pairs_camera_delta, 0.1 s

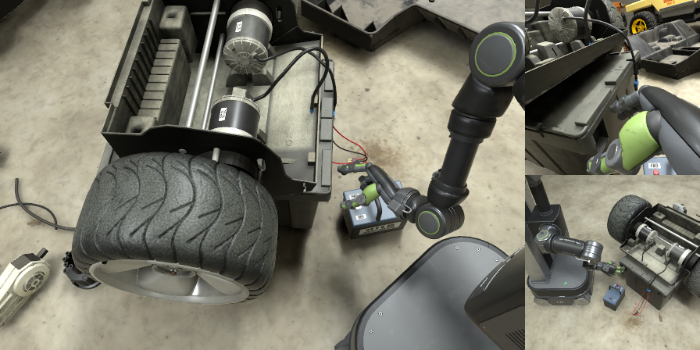R 183 26 909, -76 26 59, 6 -89 46, 69, tips 16 7 113, 26 91 112, 7 93 114, -12 46 64, -26 44 58. Camera 1119, -10 -47 -88

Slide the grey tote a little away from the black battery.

position x=-4 y=+2 z=+4 rotation rx=-0.5 ry=-0.2 rz=+0.1 grip=+1 thumb thumb_x=+0 thumb_y=-1 thumb_z=+0 index index_x=+0 index_y=+2 index_z=+0 middle middle_x=+0 middle_y=+0 middle_z=+1 ring ring_x=+0 ring_y=+0 ring_z=+0 little little_x=+1 little_y=+0 little_z=+0
